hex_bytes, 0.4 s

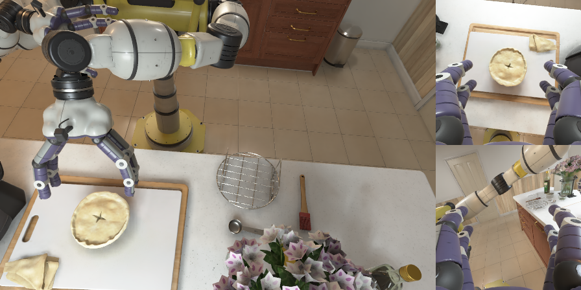R -362 600 835, 97 7 -21, -22 23 -95, 202, tips 29 -117 235, 29 116 235, -29 116 235, -29 -116 235. L -284 672 318, 4 84 -54, -100 1 -6, 183, tips 29 104 235, 29 -104 235, -29 -104 235, -29 104 235. Camera 866, 7 82 57, 100 -8 0

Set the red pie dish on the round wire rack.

8008007FF7FF80080000080080080080080080080080080080080080080481185480080080117E800800800800800800800800800800800800
